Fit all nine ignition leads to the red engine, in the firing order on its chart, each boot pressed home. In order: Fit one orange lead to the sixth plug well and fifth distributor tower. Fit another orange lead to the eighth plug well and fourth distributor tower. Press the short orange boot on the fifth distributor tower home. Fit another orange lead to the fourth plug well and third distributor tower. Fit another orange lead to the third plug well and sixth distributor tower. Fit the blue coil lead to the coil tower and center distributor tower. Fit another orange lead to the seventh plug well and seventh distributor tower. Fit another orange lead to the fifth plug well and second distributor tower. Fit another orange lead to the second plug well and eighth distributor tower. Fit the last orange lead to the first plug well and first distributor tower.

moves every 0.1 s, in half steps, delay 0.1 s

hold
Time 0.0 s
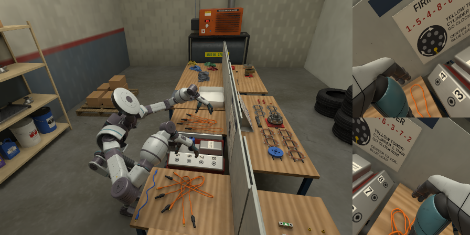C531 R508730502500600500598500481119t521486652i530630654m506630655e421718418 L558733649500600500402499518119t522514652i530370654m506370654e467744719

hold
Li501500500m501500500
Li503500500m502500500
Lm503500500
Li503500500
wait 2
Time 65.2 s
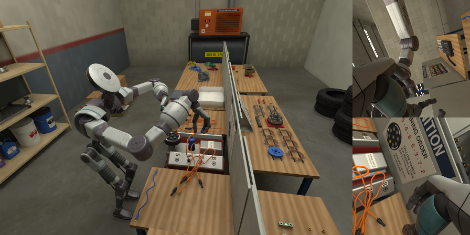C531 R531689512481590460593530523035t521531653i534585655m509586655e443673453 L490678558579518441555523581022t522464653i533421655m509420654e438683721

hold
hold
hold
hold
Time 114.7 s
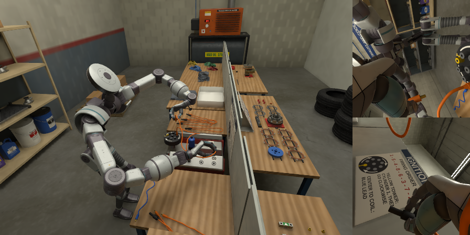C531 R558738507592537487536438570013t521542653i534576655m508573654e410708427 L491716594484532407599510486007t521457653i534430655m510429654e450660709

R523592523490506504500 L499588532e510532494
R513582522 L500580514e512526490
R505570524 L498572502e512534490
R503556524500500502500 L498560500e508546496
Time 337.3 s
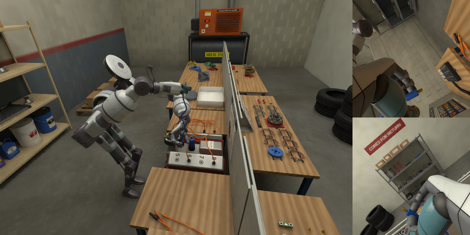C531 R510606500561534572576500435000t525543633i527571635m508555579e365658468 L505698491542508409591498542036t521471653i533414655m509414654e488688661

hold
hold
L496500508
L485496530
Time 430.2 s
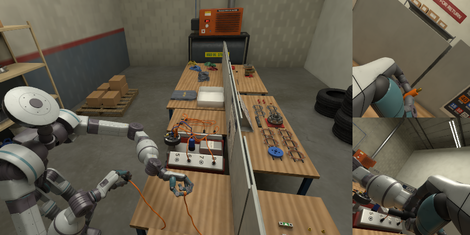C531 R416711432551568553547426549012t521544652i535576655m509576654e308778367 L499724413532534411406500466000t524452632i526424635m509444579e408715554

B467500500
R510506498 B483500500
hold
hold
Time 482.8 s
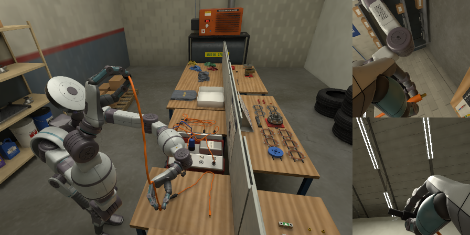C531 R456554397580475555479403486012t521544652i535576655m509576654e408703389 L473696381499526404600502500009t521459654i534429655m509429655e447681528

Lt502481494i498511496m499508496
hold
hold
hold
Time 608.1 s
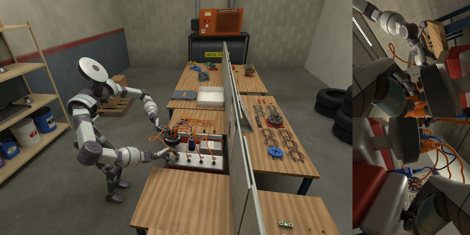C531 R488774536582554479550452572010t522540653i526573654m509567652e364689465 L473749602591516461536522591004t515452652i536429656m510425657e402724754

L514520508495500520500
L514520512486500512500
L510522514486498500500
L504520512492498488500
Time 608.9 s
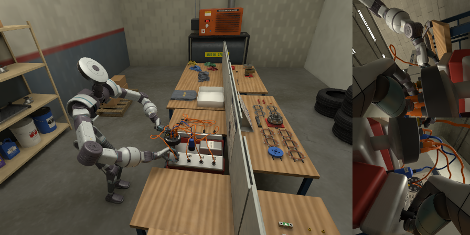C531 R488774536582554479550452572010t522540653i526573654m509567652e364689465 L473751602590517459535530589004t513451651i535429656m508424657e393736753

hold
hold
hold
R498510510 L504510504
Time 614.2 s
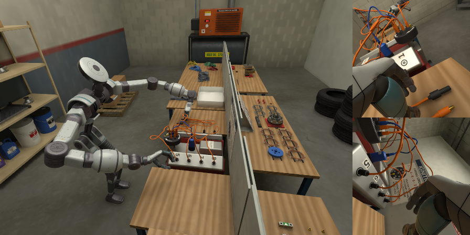C531 R478744492581555480550452572034t521531653i534585654m509585654e323679452 L517771689489599497514505599035t521470653i533415655m509414655e428687737

L500502500
L484510499t500498500i500501500m500502500
L460528497
L446542494
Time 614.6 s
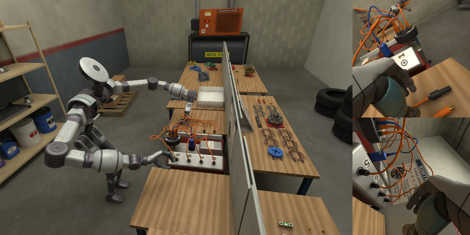C531 R479744492581555480550452572034t521531653i534585654m509585654e323679452 L515772689489599497514504599034t522469653i533415655m509415655e426688740

L446544494500498500500e471502543
L458538495
L476528497
L488524498
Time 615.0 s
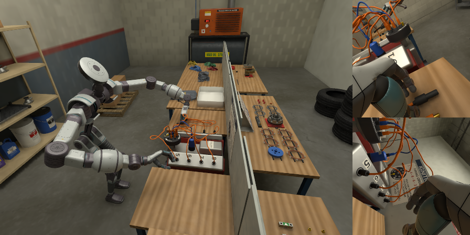C531 R478744492581555480550452572034t521531653i534585654m509585654e323679452 L505781688489599498514504599032t522468653i533416655m509416655e421689747

L496522500
L496524500
L498522502
L498518500
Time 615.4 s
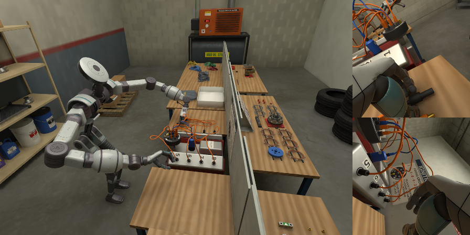C531 R479744492581555480550452572034t521531653i534585654m509585654e323679452 L504786687489599497514504599032t522468653i533416655m509416655e421691746

hold
Lt499501500
Lt500501500
Lm501499500
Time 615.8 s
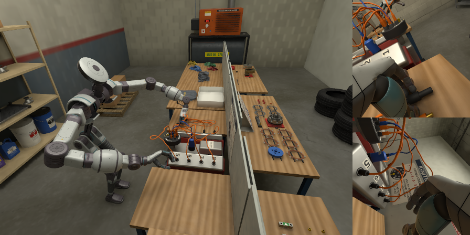C531 R478744492581555480550452572034t521531653i534585654m509585654e323679452 L504786688489599498514504599031t521468653i533416655m509416655e421691746

L500510502
L500506502t499501500m501499500
L500504500t500498500i500503500m500504500
Lt500496500i500505500m500505500
hold
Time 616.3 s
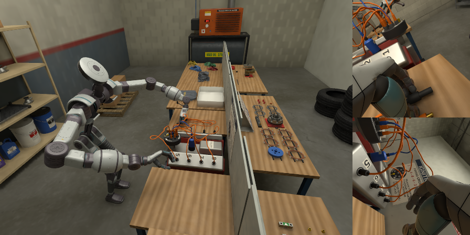C531 R478744492581555480550452572034t521531653i534585654m509585654e323679452 L504786688489599498514504599028t522467653i533418655m509419654e421691746

L500504500i500505500m500505500
Lt500496500i500505500m500505500
Lt500496500i500505500m500505500
Lt500495500i500505500m500505500
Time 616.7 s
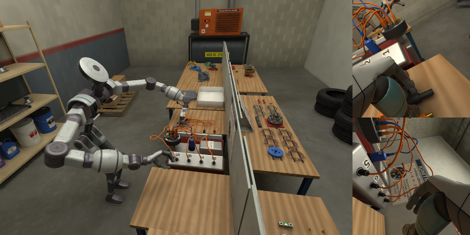C531 R478744492581555480550452572034t521531653i534585654m509585654e323679452 L504786688489599498514504599021t522465653i533423655m509424654e421691746

Lt500495500i500505500m500505500
Lt500493499i500503499m499503499
Lt501480494i499508497m499508496
Lt503468488i498513494m499513493
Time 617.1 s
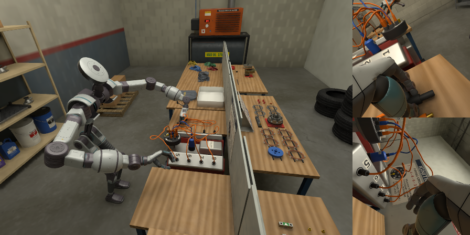C531 R478744492581555480550452572034t521531653i534585654m509585654e323679452 L504786688489599498514504599015t521463654i534426655m509428654e421691746

Lt504465486i497516494m499514493
Lt504466487i497518494m499516493
hold
Lt504466487
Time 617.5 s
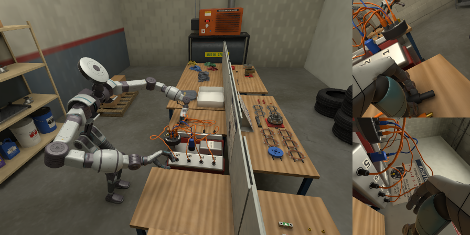C531 R478744492581555480550452572034t521531653i534585654m509585654e323679452 L504786688489599497514504599013t521460653i534427655m509428654e421691746

Lt504465486i496519493m498517492
hold
L500490500
L500468500
L502446500t504466487i496518493m498516493
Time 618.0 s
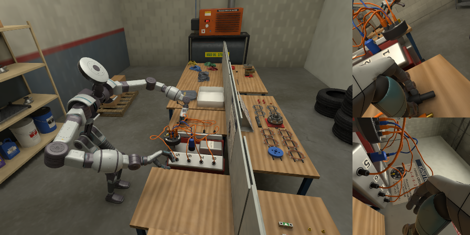C531 R479744492581555480550452572034t521531653i534585654m509585654e323679452 L504785688489599497514504599012t521461653i535427655m509429654e421690747

L502438500498500500500t503473491i497514495m499513495
L506438498494498498500m499512495
L516436497490496498500
L530430495482494495500m499513494
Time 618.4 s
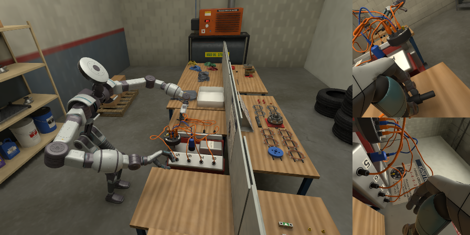C531 R478744492581555480550452572034t521531653i534585654m509585654e323679452 L505772687490599495513507599013t521461653i535427655m509429655e419685750

L546420494472490493500e500492502
L556412490466488491500t503469489i496516494m499514493
L560410488464488489500t504466487i496518493m498516492
L560414488462488489500t504463485i496519492m498517491
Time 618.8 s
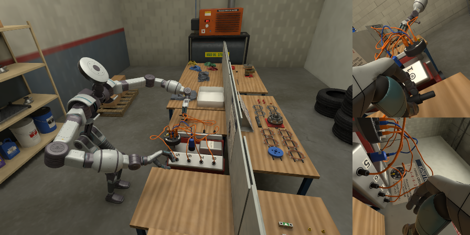C531 R479744492581555480550452572034t521531653i534585654m509585654e323679452 L515754685497597475507526596013t521461653i534427655m509429655e420684750

L560414488462486489500
R506484506t500496500i500504500m500503500 L560414488464486489500
R515458519498498496500t500493500i500507500m500507500 L560414488464486489500
R525430531496496494500t500492500i500508500m500507500e512480500 L561414486462486489500
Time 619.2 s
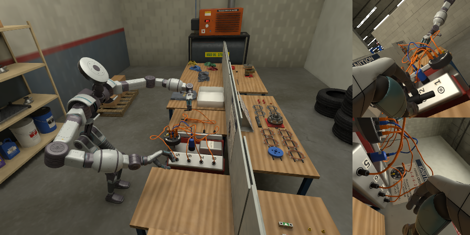C531 R479742493581555480550452573037t521529653i534587654m509587654e324678452 L529735681508587451501550587012t521461653i535428655m508429655e422687746

R531414537494496494500t500495500m500505500 L559418486462486489500
R537402539494496492500 L559418486464488489500
R537402541494496492500 L558416488464486489500
R535402543494496492500e532458505 L553412486462486489500e517504471
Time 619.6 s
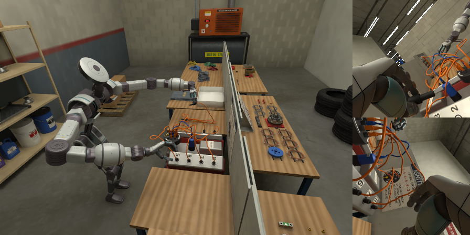C531 R486723501585549481545453576050t521523653i534593654m509593654e328673452 L542716678519570431498570571012t521461653i535428655m508429655e426689739

R535402543494496492500e534450507 L540410489462486489500
R536404547494496492500e540448509 L524404495464486489500
R538410553494496492500 L508402500464486489500
R540414561494496490500 L500396502462486489500
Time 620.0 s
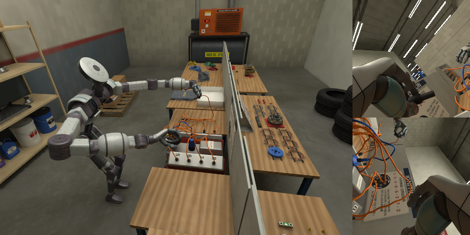C531 R493705509588544481540453579050t521523653i534593654m509593654e334665454 L550698675529551419498585553012t521461653i535428655m508429655e427689738

R542422565494496490500e553442522 L496396502462486489500
R544426570492496490500e561438528 L496396500462486489500
R546428572492496490500e559440530 L496398500464486489500
R543430576494496490500e561454532 L496410500468490489500
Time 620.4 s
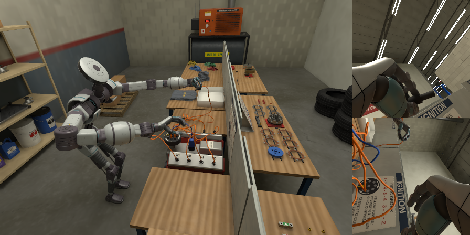C531 R503686524592536482534455582050t521523653i534593654m509593654e349650460 L550672676542523412501597526012t521461653i535428655m508429655e422693745

R539436581494496490500e561460534 L498430500474492491500
R539442585492496490500e563460538 L500446498478492493500
R539442589492496490500e565454544 L498450498482494493500
R537452593492496492500e564450550 L498458500484494495500
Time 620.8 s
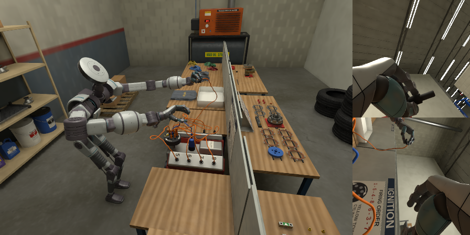C531 R512672541594529483528457586050t521523653i534593654m509593654e362640468 L550656675549505413505599509012t521461653i535428655m508429655e421696745

R533456599492496492500e564460550 L498458500484494495500
R529462601492496492500e562474548 L498458498484494495500
R527464603492498492500e562470554 L498454498484496493500
R524474605492496494500e560460562 L500458496486496496500
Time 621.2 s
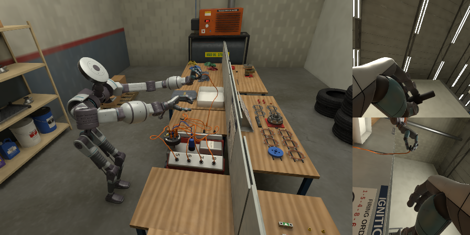C531 R519663562596522484524460589050t521523653i534593654m509593654e375633479 L550647676552494415508600498012t521461653i535428655m508429654e421699744

R520476609492496494500e558456568 L500454500486494496500
R514482611492496494500e554458570 L498454502486494496500
R508488612492494496500 L498456500486494496500
R504490612490494498500e550482562 L496450498486496496500
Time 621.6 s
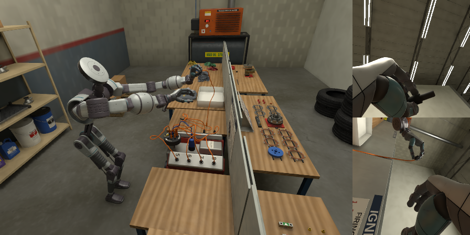C531 R523659585598517486519464591050t521523653i534593654m509593654e387624494 L550637676555484418511599489012t521461653i535428655m508429654e422700742

R502496610490494500500e548486562 L498450498486496496500
R498502610490492500500e544478568 L486438500488496496500
R492504612492492500500e540474571 L468422503492496498500
R486504614490490500500e534470573 L448406510
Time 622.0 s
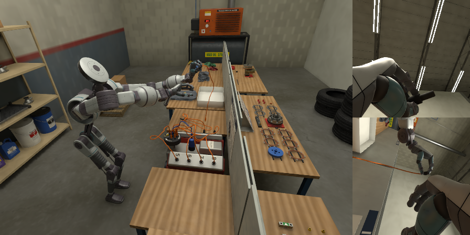C531 R524658606598516489515470594050t521523653i534593654m509593654e394621504 L549627675556477421514597481012t521461653i535428655m508429654e423701740

R478508613490490500500e531472575 L437402514498498498500
R476510611490488500500e528476571 L435402514
R474512607490488502500e524478569 L438402510
R473514603490486502500e520478567 L442404508
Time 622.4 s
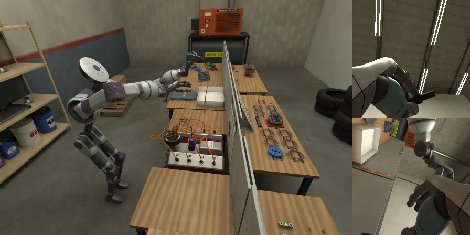C531 R519660633599515496507478597050t521523653i534593654m509593654e402614524 L536604678558474422515597479012t521461653i535428655m508429654e418695749

R467514603490486502500e518480565 L442404508
R463514603490484502500e516484563 L438402512
R459514603490482500500e520502551 L438404512
R455512601490482500500e527526531 L438404512
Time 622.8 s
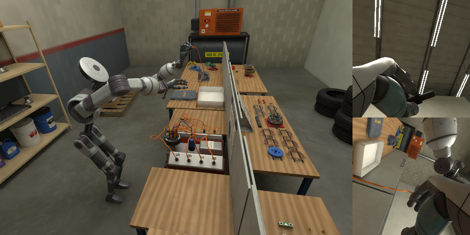C531 R512663655599516505497485599050t521523653i534593654m509593654e406611537 L523584680557474422515597479012t521461653i535428655m508429654e415687755

R453512596490482500500e529532527 L440402510
R449512592490480500500e521516535 L440404508
R445510592490478498500e515504541 L438404508
R439508592492476498500e513502542 L438404512
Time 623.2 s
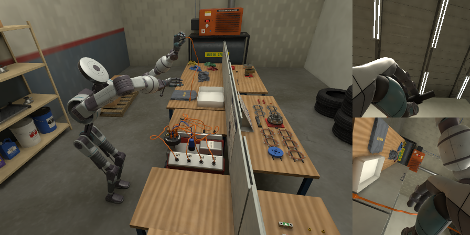C531 R502665676597516517484493598050t521523653i534593654m509593654e410614545 L511563682557474422515597479012t521461653i535428655m508429654e412676759

R437506590492476498500 L437402514
R441504580492478498500 L444412510
R452506566494480498500 L454426506
R469504543496486498500 L470452505
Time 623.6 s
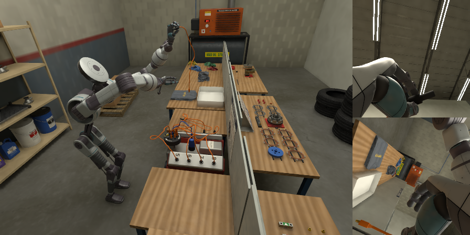C531 R489667695594516532468499595050t521523653i534593654m509593654e412615553 L498544684557474422515597479012t521461653i535428655m508429654e408664762

R487502520 L488478502
hold
hold
hold
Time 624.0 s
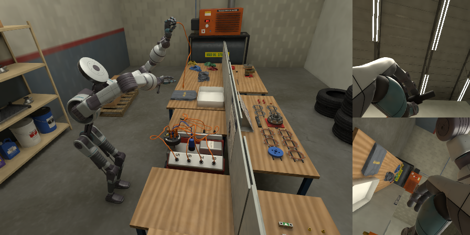C531 R486667699592515536464501593050t521523653i534593654m509593654e413615554 L495539684557474422515597479012t521461653i535428655m508429654e407662763

hold
hold
hold
hold
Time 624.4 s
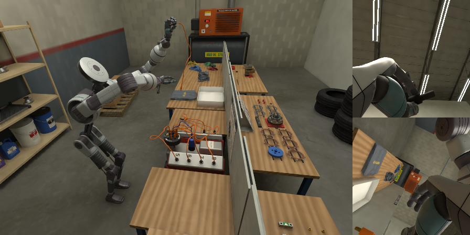C531 R486667699592515536464500593050t521523653i534593654m509593654e413615554 L495539685557474422515597479012t521461653i535428655m508429654e407662763

hold
hold
hold
hold
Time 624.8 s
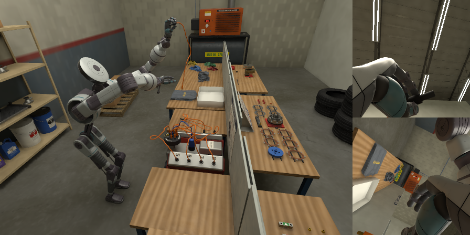C531 R486667699592516536464500593050t521523653i534593654m509593654e413615554 L496539684557474422515597479012t521461653i535428655m508429654e407662763

hold
hold
hold
hold
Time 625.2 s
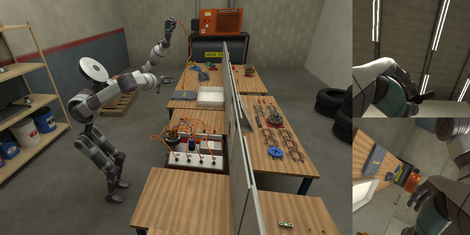C531 R486667699592516536464500593050t521523653i534593654m509593654e413615554 L495539685557474422515597479012t521461653i535428655m508429654e407662763

hold
hold
hold
hold
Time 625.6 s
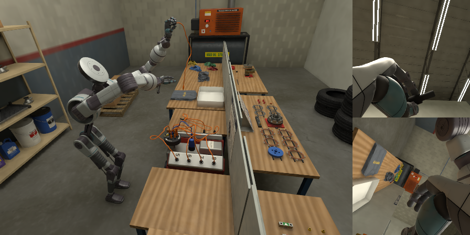C531 R486667699592516536464500593050t521523653i534593654m509593654e413615554 L495539684557474422515597479012t521461653i535428655m508429654e407662763

hold
hold
hold
hold
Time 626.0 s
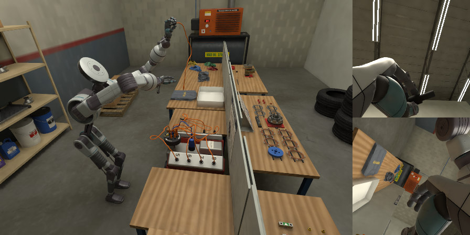C531 R486667699592516536464500593050t521523653i534593654m509593654e413615554 L495539684557474422515597479012t521461653i535428655m508429654e407662763

hold
hold
hold
hold
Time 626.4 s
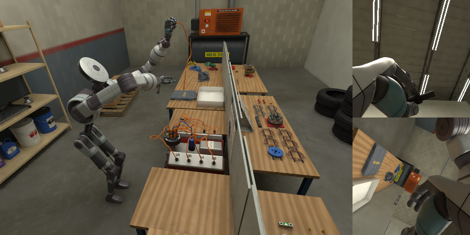C531 R486667699592516536464500593050t521523653i534593654m509593654e413615554 L495539685557474422515597479012t521461653i535428655m508429654e407662763

hold
hold
hold
hold
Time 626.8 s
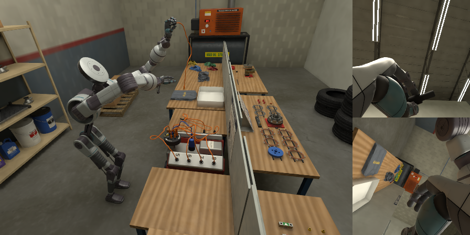C531 R486667699592516536464500593050t521523653i534593654m509593654e413615554 L495539685557474422515597479012t521461653i535428655m508429654e407662763

hold
hold
hold
hold
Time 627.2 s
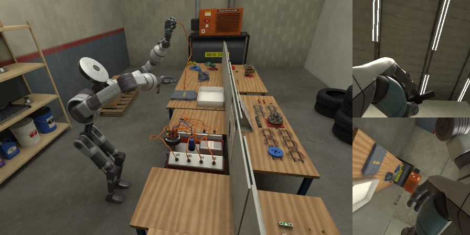C531 R486667699592516536464500593050t521523653i534593654m509593654e413615554 L495539685557474422515597479012t521461653i535428655m508429654e407662763

hold
hold
hold
hold
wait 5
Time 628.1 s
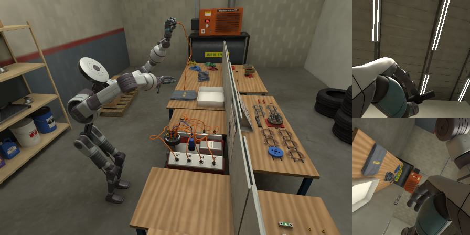C531 R486667699592516536464500593050t521523653i534593654m509593654e413615554 L495539685557474422515597479012t521461653i535428655m508429654e407662763

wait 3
R512512488500490500500t500505500i500498500m500497500
R529524475498480502500i500496500m500495500
R545536458498472502500
R552540452496468500500t500505499i500499500m500498499
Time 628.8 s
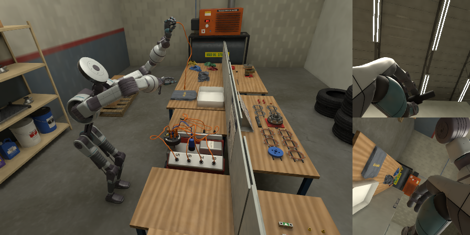C531 R489670697588517544455501589043t521527653i534591654m509590654e418630544 L495539685557474422515597479012t521461653i535428655m508429654e407662763

R556546450496468500500t500501500m500499500 L502500496
R554542456496466500500t500502500i500499500m500499500
R551538466496470500500t501512498i499494499m500494499
R549532478498476500500t500499500i500498500m500500501
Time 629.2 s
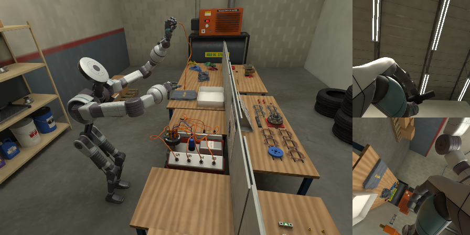C531 R499679687575519563435503576039t521530653i534590654m509588654e424663535 L496539684557474422515597479012t521461653i535428655m508429654e407662763

R544522499500484500500m500501500
R539514517500490500500m500503501
R533506529
R529502529
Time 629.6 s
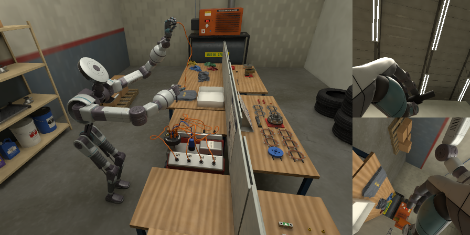C531 R507683688568519571427504569038t521529653i534588654m509588654e426672540 L495539684557474422515597479012t521461653i535428655m508429654e407662763

R517500521t500499500
hold
hold
R500500498
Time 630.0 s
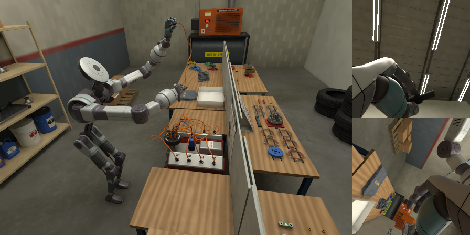C531 R511683692568519571427504569040t521528653i534588654m509588655e427673546 L495539685557474422515597479012t521461653i535428655m508429654e407662763

hold
hold
R502498504498500506500t500502500i500499500m500497500
R506496504494500510500t500505500i500496500m500495500
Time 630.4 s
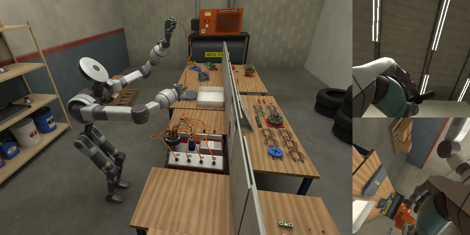C531 R511683692568519571428504569040t521528653i534588654m509588655e427672547 L495539684557474422515597479012t521461653i535428655m508429654e407662763

R508492504492500512500m500495500
R508494502494502510500t500504500i500496500m500496500
R504496502496502506500t500499500i500501500m500499500
Rt500504499i500499500m500497499
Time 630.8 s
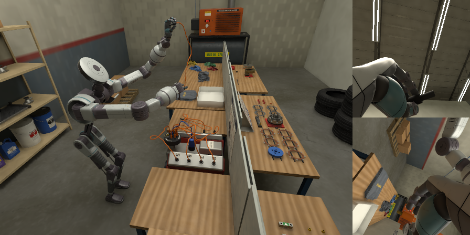C531 R513682693567527569428502569030t521533653i534584654m509582655e428666550 L495539685557474422515597479012t521461653i535428655m508429654e407662763

Rt500501500m500499500
Rt500503500i500496500m500498500
Rt500503500i500496500m500496500
Ri500496500m500495500
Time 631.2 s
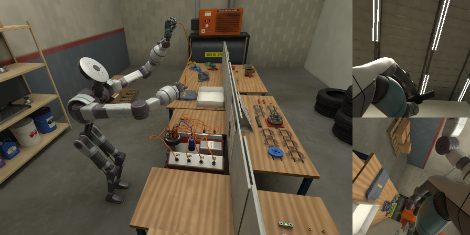C531 R513682693567528569428502569026t521535653i534582654m509581655e428666550 L495539684557474422515597479012t521461653i535428655m508429654e407662763

Rt500503500i500496500m500495500
Rt500503500i500496500m500495500
Ri500496500m500495500
Rt500503500i500496500m500495500
